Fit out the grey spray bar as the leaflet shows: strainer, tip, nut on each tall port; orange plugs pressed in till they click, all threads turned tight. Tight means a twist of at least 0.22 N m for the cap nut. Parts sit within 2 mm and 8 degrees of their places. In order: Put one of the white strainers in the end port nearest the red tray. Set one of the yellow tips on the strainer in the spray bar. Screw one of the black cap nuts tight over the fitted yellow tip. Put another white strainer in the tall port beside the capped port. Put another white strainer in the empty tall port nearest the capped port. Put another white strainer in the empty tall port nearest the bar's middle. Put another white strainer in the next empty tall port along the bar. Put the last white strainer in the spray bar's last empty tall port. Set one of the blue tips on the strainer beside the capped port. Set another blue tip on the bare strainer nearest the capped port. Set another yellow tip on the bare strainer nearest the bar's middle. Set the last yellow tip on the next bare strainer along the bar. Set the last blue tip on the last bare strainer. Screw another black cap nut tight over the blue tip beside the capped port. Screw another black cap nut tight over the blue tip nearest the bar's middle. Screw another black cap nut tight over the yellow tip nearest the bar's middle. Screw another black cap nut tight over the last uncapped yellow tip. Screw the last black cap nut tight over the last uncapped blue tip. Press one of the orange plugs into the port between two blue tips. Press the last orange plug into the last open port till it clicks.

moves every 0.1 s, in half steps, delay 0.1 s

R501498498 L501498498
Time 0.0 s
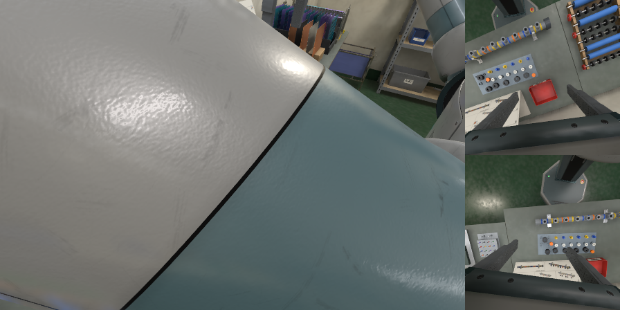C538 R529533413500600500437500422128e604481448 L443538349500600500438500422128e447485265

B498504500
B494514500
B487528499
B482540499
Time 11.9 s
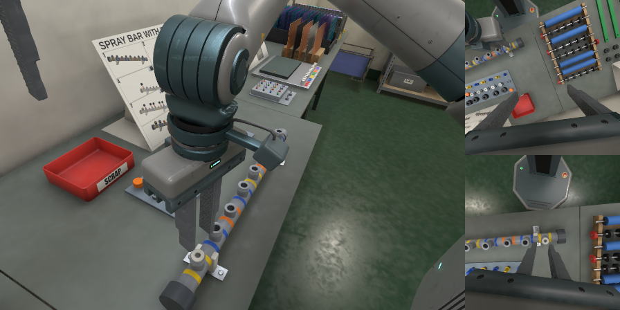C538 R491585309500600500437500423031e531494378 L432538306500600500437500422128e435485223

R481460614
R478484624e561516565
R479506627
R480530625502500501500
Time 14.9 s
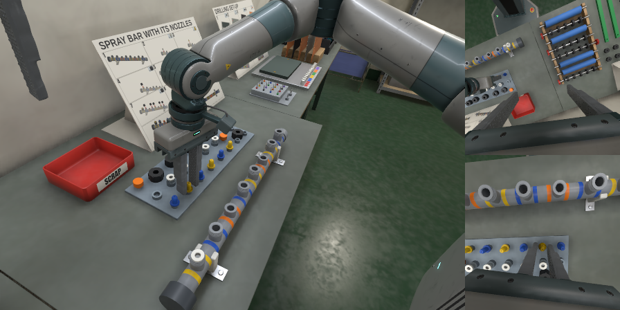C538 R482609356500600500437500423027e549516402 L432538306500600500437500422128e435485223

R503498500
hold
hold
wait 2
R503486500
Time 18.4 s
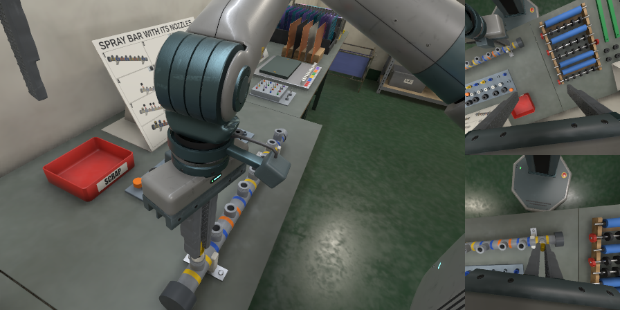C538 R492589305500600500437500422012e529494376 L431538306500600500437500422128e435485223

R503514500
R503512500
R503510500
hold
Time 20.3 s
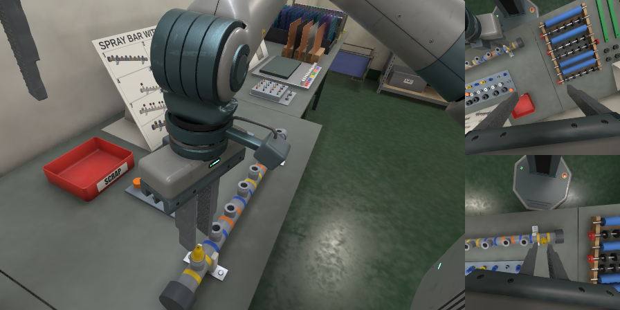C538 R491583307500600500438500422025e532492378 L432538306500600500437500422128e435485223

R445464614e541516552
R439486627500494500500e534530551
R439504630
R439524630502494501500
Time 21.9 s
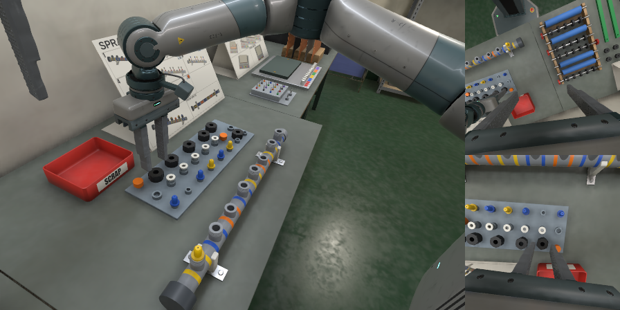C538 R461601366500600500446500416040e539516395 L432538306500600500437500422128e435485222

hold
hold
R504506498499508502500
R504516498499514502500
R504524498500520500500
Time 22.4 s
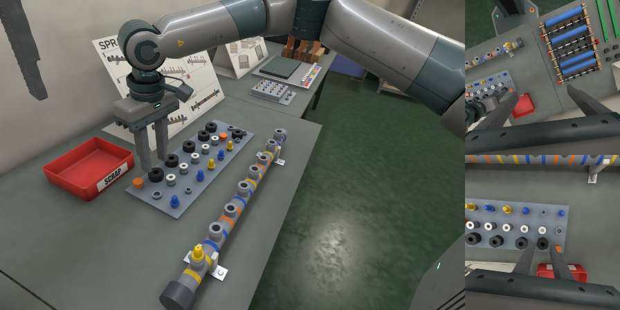C538 R461602366500600500445500416040e539517395 L432538306500600500437500422128e436485222

R503524500500522500500
R501522498
R503518500500510500500
R503516500
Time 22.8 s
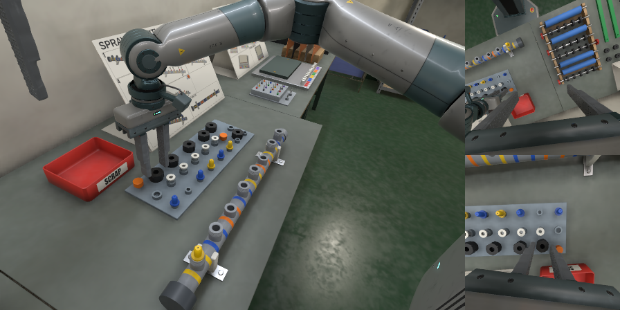C538 R461606366500600500436500423040e539519396 L432538306500600500437500422128e435485223

R502514501
R502512501
R503510500
hold
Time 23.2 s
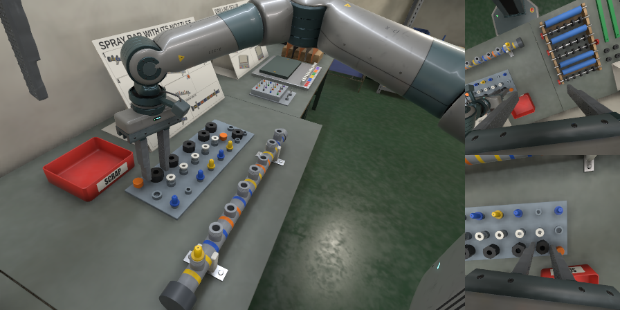C538 R461609366500600500435500424040e539520395 L432538306500600500437500422128e435485222

hold
hold
R500498500502500501460
hold
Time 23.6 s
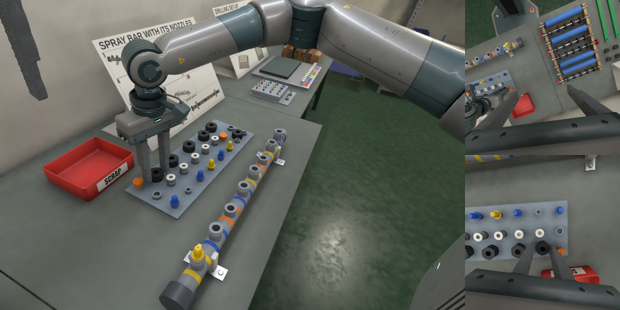C538 R461610366500600500435500424040e539521396 L432538306500600500437500422128e436485222

hold
R503498500
hold
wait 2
R503486500499496502500
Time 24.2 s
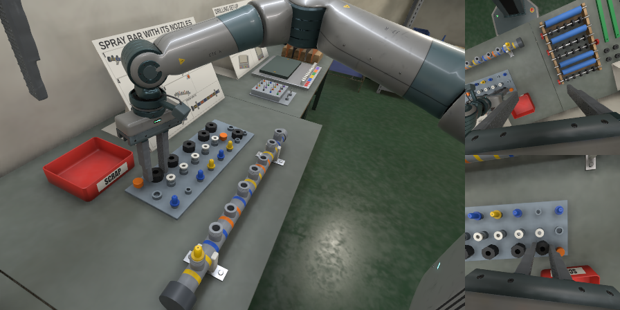C538 R461610366500600501435500424033e538521395 L432538306500600500437500422128e436485222

R503470500499494502500
R503450500500490500500
R504434495500486500500
R512418481500482500500
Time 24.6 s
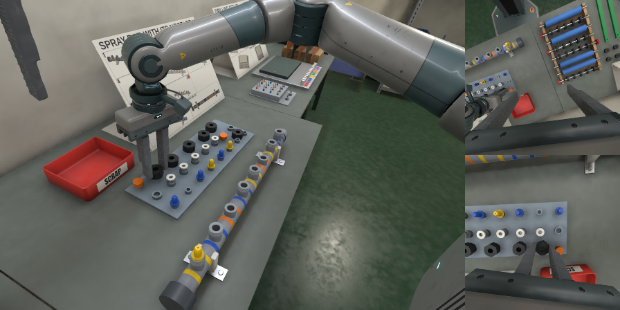C538 R461606366499600500437500422034e539519396 L432538306500600500437500422128e436485222

R521408463500478500500e508446493
R532404441501474498500e508438489
R542406422500472497500e507438485
R549412409500470497500
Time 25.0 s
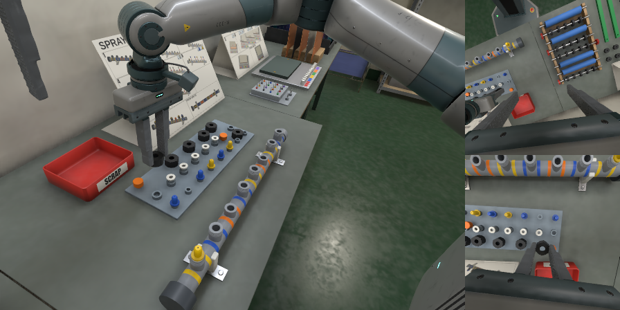C538 R464592361499600500446500416034e541510395 L432538306500600500437500422128e435485222

R552418402498470499500
R556424397498470499500
R557430392498470499500
R559436389498470499500e490454470
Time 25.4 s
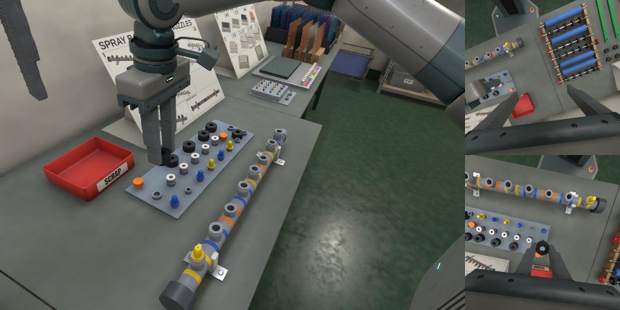C538 R472579346499600500462500408034e542501392 L432538306500600500437500422128e435485222

R561444388498470499500e487454465
R563454385498470499500
R561468383500470500500
R559490389498470499500
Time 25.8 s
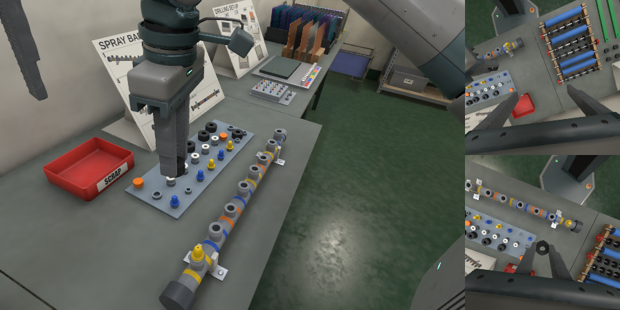C538 R481569327499600500478500402034e541492387 L432538306500600500437500422128e435485223

R555510398498472499500e463492459
R545530418498478499500
R535540438498482499500
R522540461498486499500
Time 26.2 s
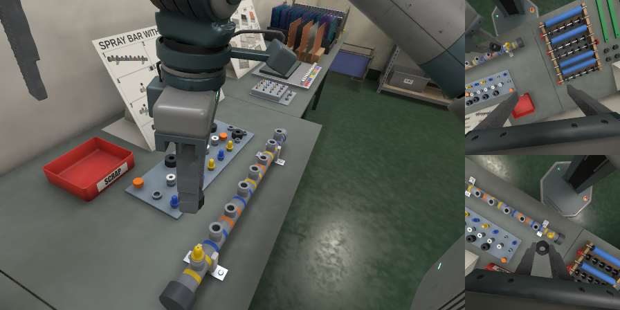C538 R490569310500600500494500400034e536489380 L432538306500600500437500422128e435485223

R514534478500490500500
R508522489500494500500
hold
hold
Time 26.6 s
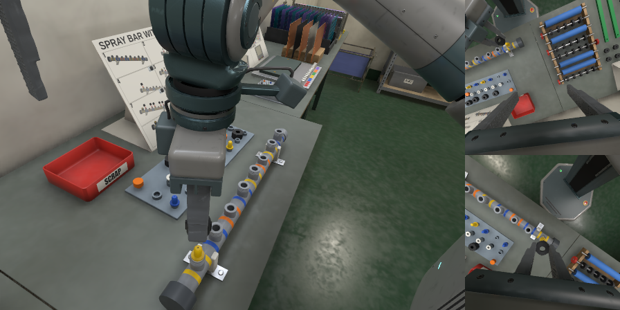C538 R492576305500600500501500400034e532492378 L431538306500600500437500422128e435485223

hold
hold
R503514502
R503528502
R503542502
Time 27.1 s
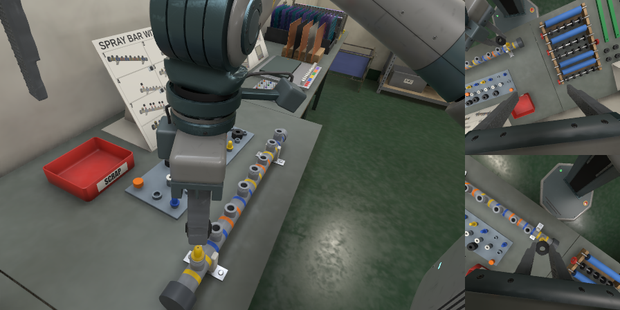C538 R492576305500600500501500400034e531493378 L432538306500600500437500422128e435485223

R502546501
R502542501
R503536500
R503530500e493518502
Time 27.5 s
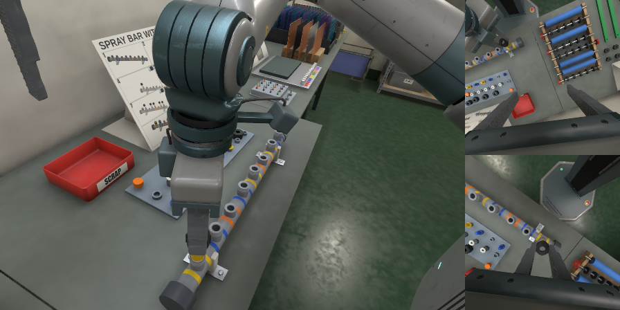C538 R492584305500600500501500400034e529498379 L431538306500600500437500422128e435485223

R503528500e494514501
R503524500
R503524500
R503520500
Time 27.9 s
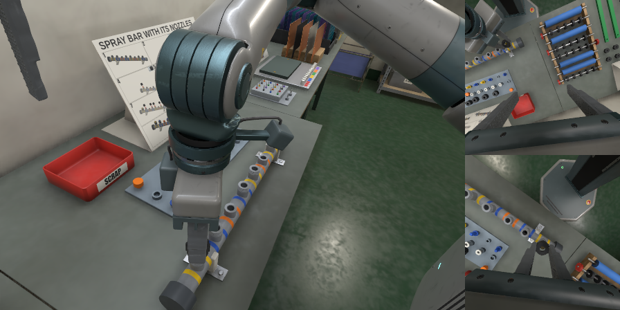C538 R492589305500600500501500400034e528500378 L432538306500600500437500422128e435485223

R503516500
R502512501
R502510501
hold
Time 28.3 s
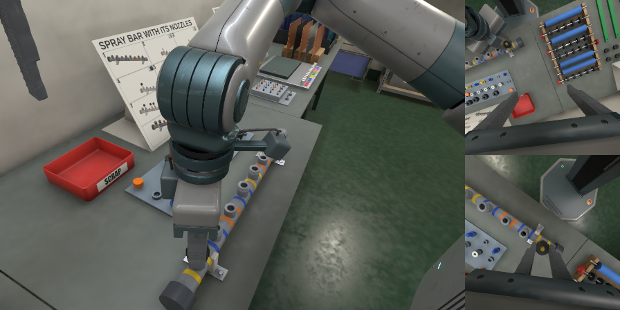C538 R492592305500600500501500400034e527502378 L432538306500600500437500422128e435485223

R503504500
hold
hold
R503504500499546502500
R503504500499592502500e504482495
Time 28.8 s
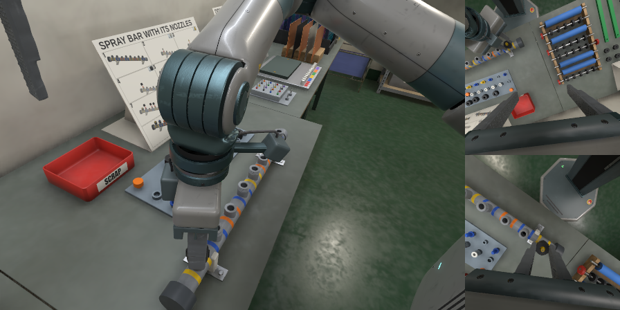C538 R492593305500600500501500400034e527502378 L432538306500600500437500422128e435485223

R503504500500628500500
R503504500500640500500
R503502500499644502500e505466486
R503502500499646502500
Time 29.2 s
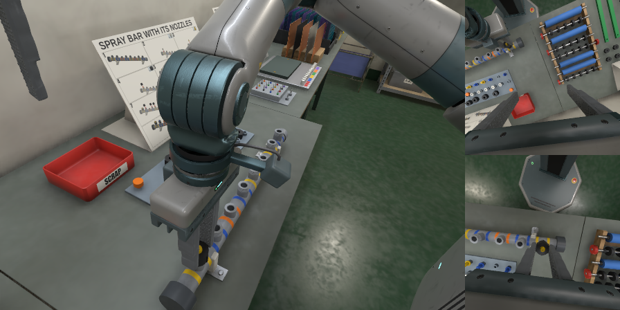C538 R492593305500600500445500416034e528498377 L432538306500600500437500422128e435485223

R504502501500648500500e505460481
R504502501500648500500
R504502501500646500500
R504502501500646500500e505458474
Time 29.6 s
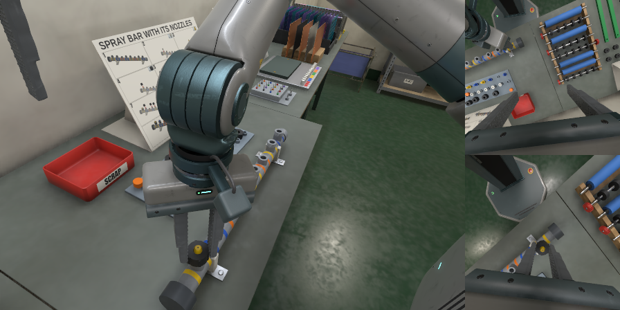C538 R492593305500600500401500484033e529492374 L432538306500600500437500422128e435485223

R504502501500646500500
R504502501500648500500
R504502501500648500500e506450462
R504502501500648500500
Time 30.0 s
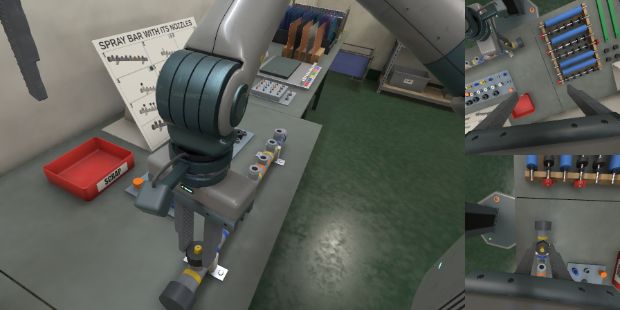C538 R492593305500600500421500562033e530484369 L432538306500600500437500422128e435485223

R504502501500646500500
R504502501500646500500
R506502499500646500500e508446440
R506500499500648500500
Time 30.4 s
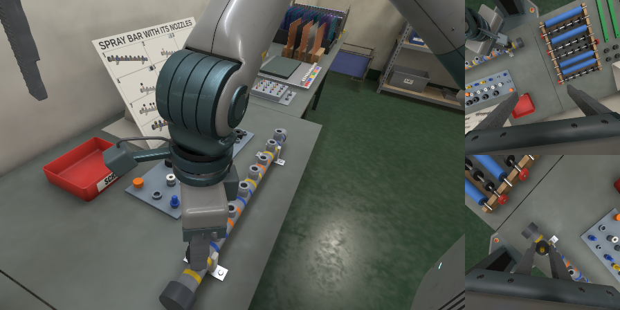C538 R492593305500600500492500600033e531476362 L432538306500600500437500422128e435485223

R506500499500648500500
R506500499500648500500
R506500499500646500500
R506500499500646500500
